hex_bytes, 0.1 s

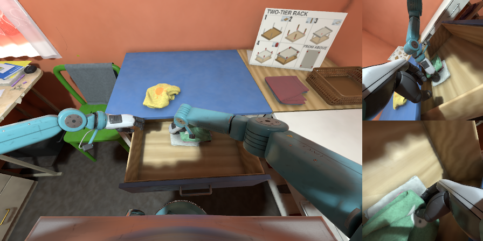R 5 634 372, 43 85 31, -90 44 3, 14, tips 14 34 123, 21 61 125, 4 64 125. L -194 487 298, 18 95 27, -93 25 -25, 26, tips 15 -26 124, 21 -67 125, 4 -68 125. Base. Head 0 55. Camera 1290, 0 82 57, 100 0 0

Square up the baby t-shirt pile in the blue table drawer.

7F981F7DC800800800E958038157F88047EA7FC800800800800800800800800800B90800800800800800800800800800800800800800800
